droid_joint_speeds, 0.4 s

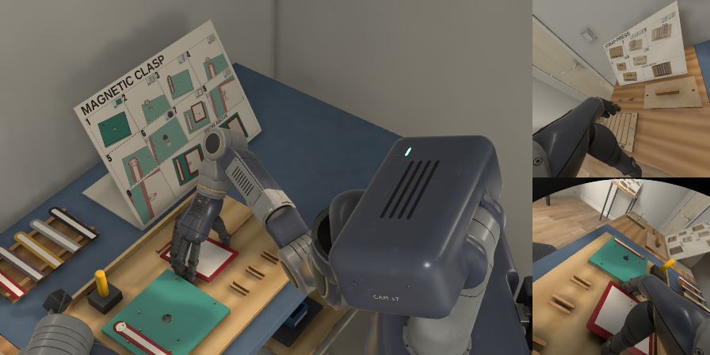R joints 75 46 -21 53 50 -113 -100, 322 -544 27, -9 8 -99, 60 80 1, 96, tips 15 -12 123, 21 106 124, 4 106 125, -13 107 121, -28 103 103. L joints -53 64 30 81 -45 -98 6, 547 -42 268, 0 0 -100, -100 0 0, 96, tips 15 12 123, 21 -106 124, 4 -106 125, -13 -107 122, -28 -104 102. Torso joints 582. Base. Camera 206 420 1167, 0 -73 -69, -100 0 0

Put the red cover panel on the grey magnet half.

[0.00, 0.00, 0.00, 0.00, 0.00, 0.00, 0.00, 0.18, -0.001, 0.027, 0.006, 0.000, -0.019, 0.004, 0.000, -0.006, -0.001, -0.001, -0.020, 0.001, 0.001, -0.017, 0.007, 0.00, 0.00, 0.00, 0.00, 0.00, 0.00, 0.00, 0.00, 0.000, 0.000, 0.000, 0.000, 0.000, 0.000, 0.000, 0.000, 0.000, 0.000, 0.000, 0.000, 0.000, 0.000, 0.000, 0.000, 0.000, 0.000, 0.000]
